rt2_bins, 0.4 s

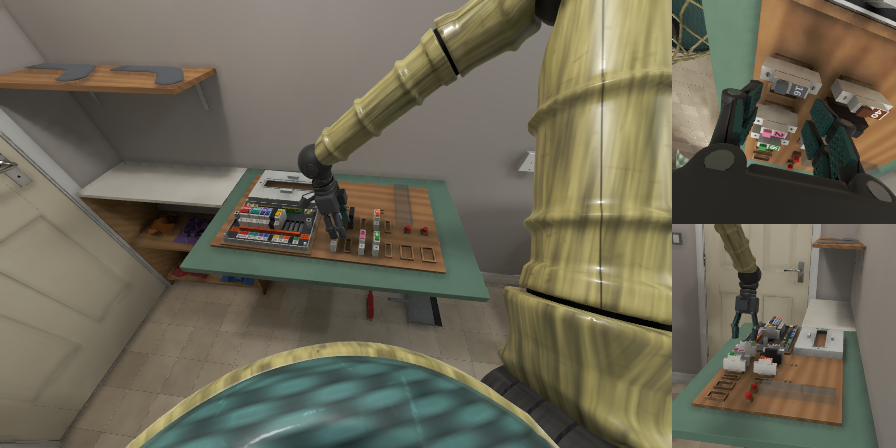R 605 -129 112, -9 -26 -96, 94 -34 0, 60. Base. Head -12 46. Camera 129 -17 627, 68 -14 -72, -21 -98 0

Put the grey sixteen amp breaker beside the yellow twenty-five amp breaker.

0 128 128 117 128 128 128 118 128 128 128 128 128
